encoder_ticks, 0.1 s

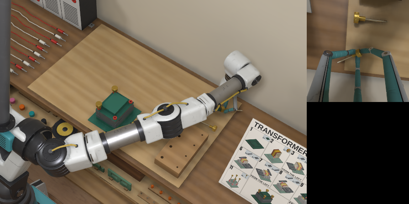R joints 118 38 -114 25 -72 91 95, 772 -484 839, 1 -1 -100, 35 94 0, 12, tips 0 -12 198, 12 7 199, -10 5 198. Torso joints 166. Base. Camera -334 -824 2343, 51 31 -80, 60 -80 6
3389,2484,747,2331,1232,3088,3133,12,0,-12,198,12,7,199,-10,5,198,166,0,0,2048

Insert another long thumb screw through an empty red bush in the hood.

3412,2511,778,2362,1273,3158,3172,0,0,-4,196,-3,-4,192,3,3,194,166,0,0,2048
